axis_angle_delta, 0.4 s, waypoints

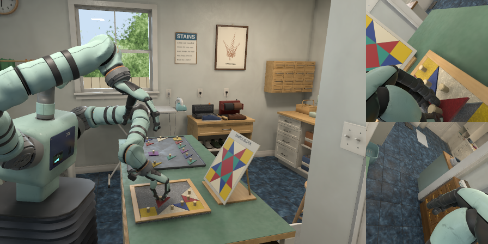R 499 -310 1286, 0 0 -100, 94 -34 0, 81, tips 13 -10 103, 18 89 104, 3 90 105. L 512 -77 948, 3 3 -100, -97 -24 -4, 7, tips 13 -27 105, 20 -46 105, 6 -46 105. Base. Camera 658 -953 1447, -7 97 -23, 100 8 1

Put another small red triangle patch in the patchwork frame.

right position: 0.0 0.0 0.0; rotation: -1.00 -0.03 -0.03 0.1; thumb: 0.0 0.0 0.0
left position: 0.0 0.1 -0.1; gripper: 0.5; thumb: 0.0 -0.1 0.0; index: 0.0 0.1 0.0; middle: 0.0 0.1 0.0
base: 0.0 0.0 0.0
